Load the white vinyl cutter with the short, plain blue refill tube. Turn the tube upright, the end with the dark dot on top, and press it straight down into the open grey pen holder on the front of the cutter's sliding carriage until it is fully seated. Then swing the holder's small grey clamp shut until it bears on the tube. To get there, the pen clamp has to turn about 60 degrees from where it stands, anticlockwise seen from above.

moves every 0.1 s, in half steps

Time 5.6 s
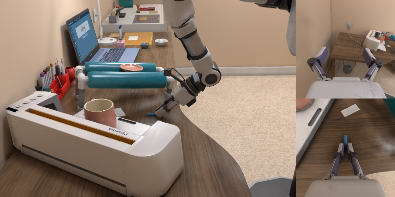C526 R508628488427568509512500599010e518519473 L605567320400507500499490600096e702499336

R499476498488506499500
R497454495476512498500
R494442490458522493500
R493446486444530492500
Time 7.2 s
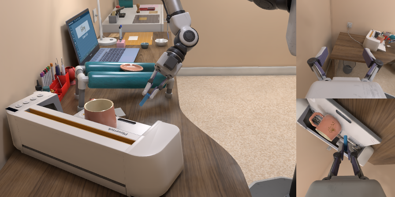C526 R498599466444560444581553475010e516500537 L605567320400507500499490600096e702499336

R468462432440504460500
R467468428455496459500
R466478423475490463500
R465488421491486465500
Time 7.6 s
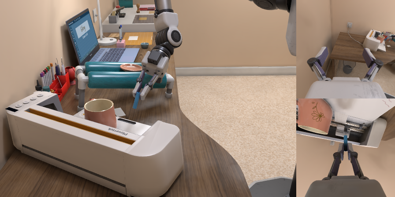C526 R492593451459552425591518463010e516495531 L604567320400507500499490600096e702499336

R465498421506488467500
R464504425518492470500
R468506432524498477500
R475506446522502485500
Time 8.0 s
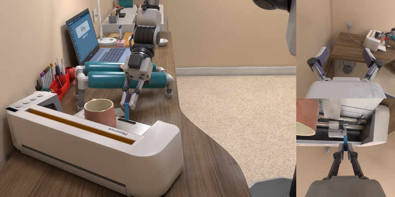C526 R484593436476566428595502470010e518488507 L604567320400507500499490600096e702499336

R483504463517504492500
R489502479511502497500
R494500490
R499500498502500499500
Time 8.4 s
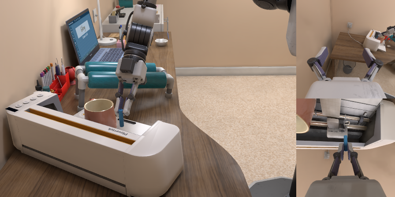C526 R481594430478573435595501468010e521487496 L605567320400507500499490600096e702499336

hold
hold
hold
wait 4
R496508499504502493500
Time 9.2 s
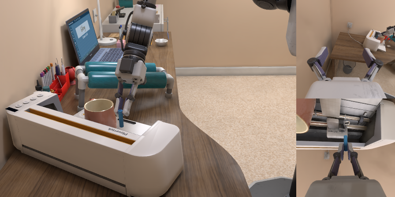C526 R481594430478573435595500468010e521487496 L605567320400507500499490600096e702499336

R489520495505502487500
R483526494508500484500
R483526494508500484500
R490520498507500487500
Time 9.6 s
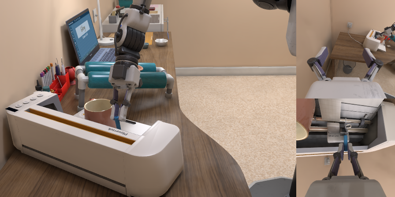C526 R478599429486578439594492468010e520491492 L605567320400507500499490600096e702499336

R496512501
R498504501
R496500501497502503500
R498500500493502511500
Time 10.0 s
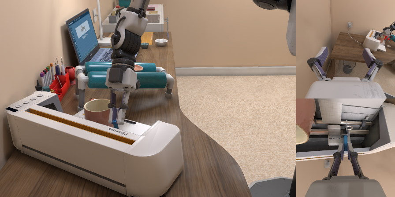C526 R477600428487579440594490467010e519493490 L605567320400507500499490600096e702499336

R500502500489500518500
R505504503489500520500 L501498502
R507506506489500520500
R507508506489500518500
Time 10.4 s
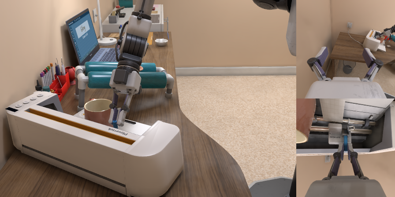C526 R477601428478572435595500467010e519494491 L605567320400507500499490600096e702499336

R505508505492500515500
R503506505494500509500
R503504505497500505500
R501502502497500503500
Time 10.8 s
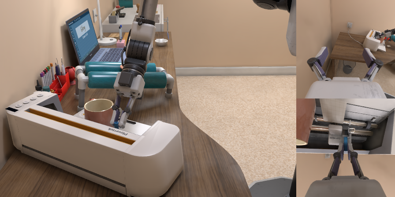C526 R478603429472567431594505467010e518496492 L605567320400507500499490600096e702499336

hold
hold
R501506502
R501510502
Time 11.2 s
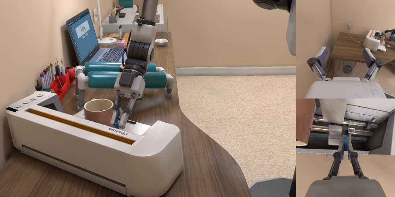C526 R478603429472567431594506467010e518496492 L605567320400507500499490600096e702499336

R501512502500500498500
R501512502500500498514
R501510502500500498500
R501506502
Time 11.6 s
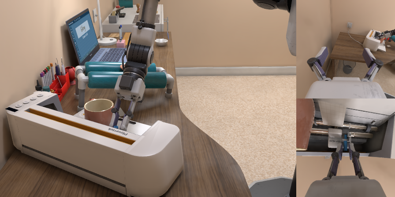C526 R478605429472567431594505467018e517498491 L605567320400507500499490600096e702499336

hold
R503496503501500502503
R505490503503496511500
R505482503508490525503
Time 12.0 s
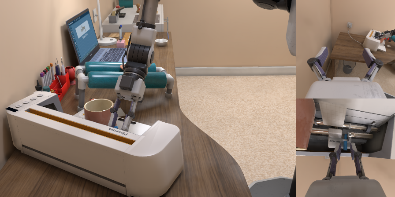C526 R478605429471567431594507468028e517497491 L605567320400507500499490600096e702499336

R505480505517484539500
R506484508526480550500
R506488510538476555503
R505492514546474555505
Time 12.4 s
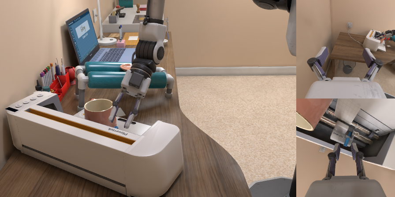C526 R479602430459567438590541485034e520492488 L605567320400507500499490600096e702499336

R503500513552472555500
R503506513558470554503
R504512509564466549500
R503512505569466546500
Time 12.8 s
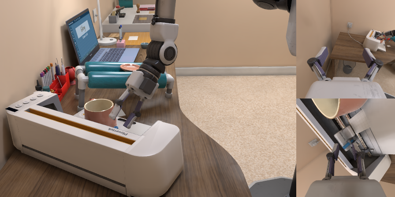C526 R480602432447570453572567518039e526490478 L605567320400507500499490600096e702499336

R501512502568466540500
R501512502567468536503
R501510502553476526500
R503508505539482518500
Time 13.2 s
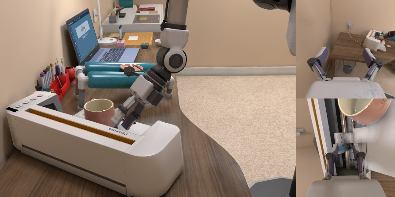C526 R480605432436572474543562566042e533491465 L605567320400507500499490600096e702499336

R501504504524488510500
R501502504515494506500
R500502502508498502500
R500504502504498501500
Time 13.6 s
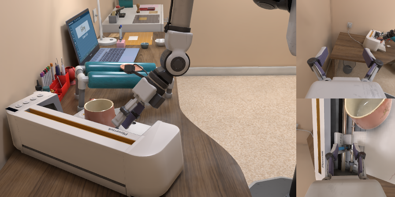C526 R480605432433571480536555575042e535492462 L605567320400507500499490600096e702499336

hold
hold
R501504504
R500504506
R500506508
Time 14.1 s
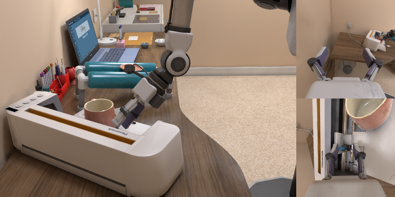C526 R480605433433571480535555576043e535492462 L605567320400507500499490600096e702499336

hold
R500506508
hold
hold
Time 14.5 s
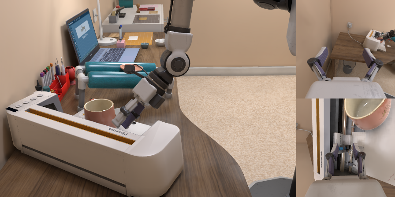C526 R480606433433571480535555576042e534492462 L605567320400507500499490600096e702499336

hold
hold
R502502499
R501506494
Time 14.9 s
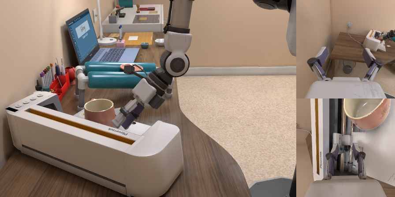C526 R480606433433572480536555576042e534493462 L605567320400507500499490600096e702499336

R501514496
R500518500
R500516502500500500500
R500510502
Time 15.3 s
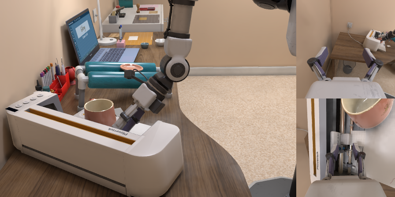C526 R480610432433572480536554576042e534496460 L605567320400507500499490600096e702499336

R501506502
hold
hold
R500500502
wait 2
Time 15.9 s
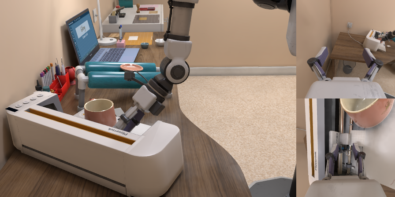C526 R480611432433572480536554576042e533497460 L605567320400507500499490600096e702499336

hold
R499502504
R499504504
R499508504
R500510502
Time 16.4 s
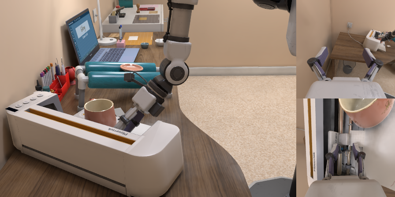C526 R480612432433572480536554576042e533497460 L605567320400507500499490600096e702499336

R501518502
R501526504
R503536505
R503544505
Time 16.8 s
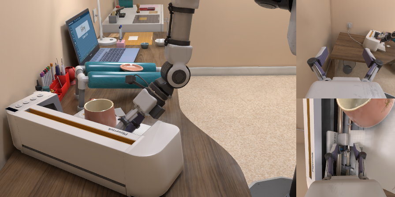C526 R480613433431569479535557574046e532500459 L606567321400507500499490600096e702499336

R501548504
R501550504
hold
R501548504
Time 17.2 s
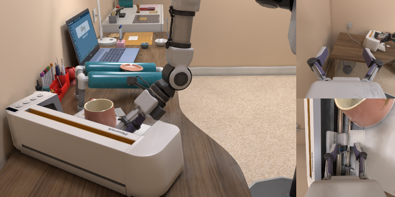C526 R480614433430567477534560572048e531502459 L606567321400507500499490600096e701499336

hold
R501548504513498489504
hold
hold
hold
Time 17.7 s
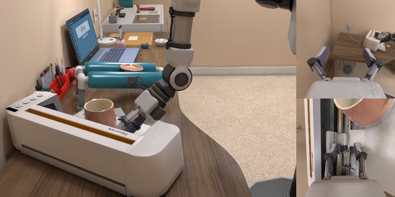C526 R480614433429567476534562571048e531503459 L606567321400507500499491600096e701499336

R501522502
R502498500
R502486500
R502476500507498496490
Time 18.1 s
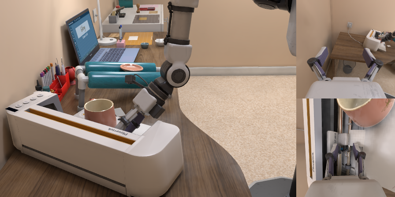C526 R480613432433571479536556575042e533499460 L604567320400507500499490600096e701499336

R504456501504494499482 L505494505
R508444502504486501479
R515458504505468505500
R518484501506452508492
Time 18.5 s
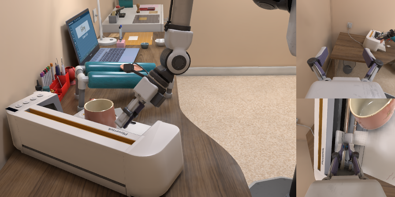C526 R482604432434571475527554580016e534490463 L605567320400507500500490600096e702499336

R519502497508442508500
R520506495508438508493
R524506496508438508500
R526506496508436508500
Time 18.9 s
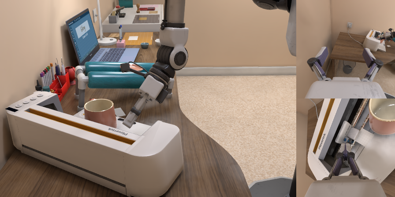C526 R486604431445570454490549587000e528491473 L605567320400507500499490600096e702499336

R524512494508438508500
R520520493506440508500 L501498504
R517528492507450506500
R510530494505462505500
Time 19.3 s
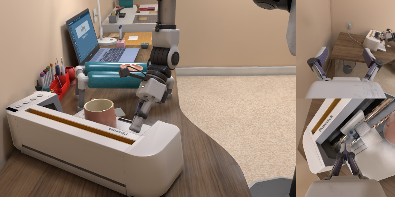C526 R490608429462570440454542578000e522494480 L605567320400507500499490600096e702499336

R500530500503478503500
R490524508500492500500
R484514514 L501498502
R480504515
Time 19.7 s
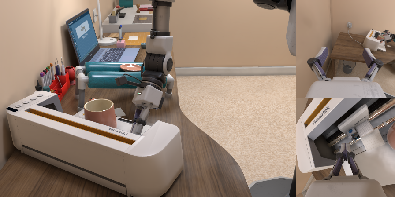C526 R488613429468571437446541574000e519499482 L605567320400507500499490600096e702499336

R482498514
R485498511
R487498509
R490500508
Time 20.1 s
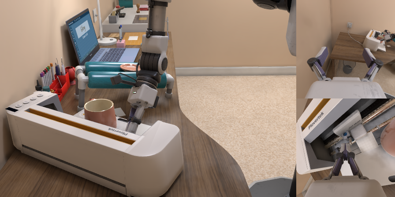C526 R485613431468571437446541574000e518500486 L605567320400507500499490600096e702499336

hold
hold
hold
R502500500
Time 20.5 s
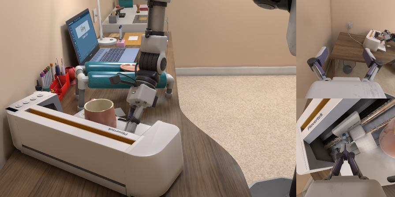C526 R485613431468571437446541574000e518500486 L605567320400507500499490600096e702499336

R504498499
R509498498
R512494501500500500515
R520476511
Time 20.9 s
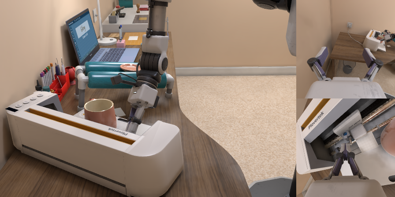C526 R486613431468571437447541574000e518499485 L605567320400507500499490600096e702499336

R525452523500500500540
R525438533500500500535
R521432538500500500539
R517432537
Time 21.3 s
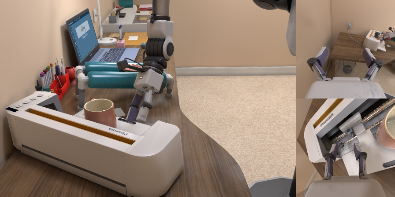C526 R490602436467571437447541574056e520490495 L605567320400507500499490600096e702499336

R515432537500500500540 L500498502
R514438535
R513446530
R508466518
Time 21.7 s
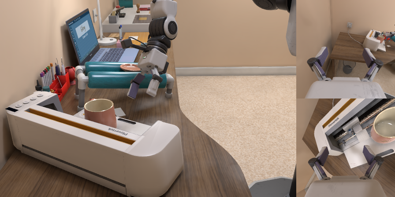C526 R493590443467571437447541574095e522481511 L605567320400507500500490600096e702499336

hold
hold
hold
R501498502
